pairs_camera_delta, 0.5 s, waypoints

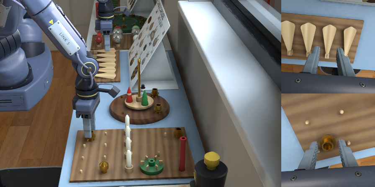R -159 115 1345, 1 90 44, -15 44 -88, 38. L -139 -197 1797, 1 90 44, 6 44 -89, 30. Base. Camera 743, -1 -90 -44

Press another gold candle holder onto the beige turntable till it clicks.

R: position x=+0 y=+7 z=+4 rotation rx=+0.0 ry=-0.3 rz=+0.0 grip=-26 | L: position x=+0 y=+0 z=+1 rotation rx=-0.1 ry=+0.0 rz=+0.0 | base forward=+0 left=+0 turn_left=+0.0
